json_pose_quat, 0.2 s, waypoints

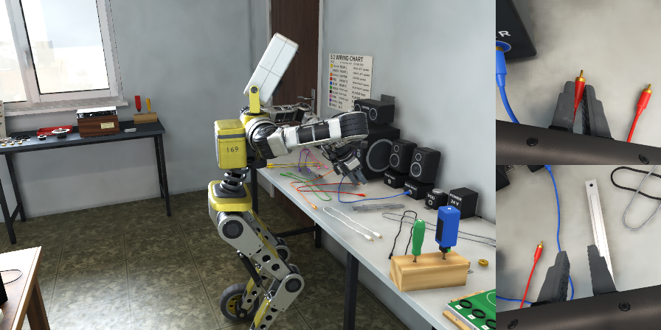R 444 -136 115, 57 -2 -82, -4 -100 0, 23. L 495 44 31, 56 -13 -82, -22 -98 0, 10. Base. Camera -205 -1510 698, 13 94 -33, 99 -15 -4
{"right": {"position": [0.444, -0.136, 0.115], "rotation": [0.006, 0.954, -0.021, 0.300], "gripper": 0.023}, "left": {"position": [0.495, 0.044, 0.031], "rotation": [0.033, 0.948, -0.104, 0.300], "gripper": 0.010}, "base": [0.000, 0.000, 0.000]}

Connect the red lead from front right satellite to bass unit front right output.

{"right": {"position": [0.443, -0.078, 0.096], "rotation": [0.042, 0.944, -0.136, 0.297]}, "left": {"position": [0.462, 0.084, 0.085], "rotation": [0.086, 0.915, -0.270, 0.288], "gripper": 0.000}}
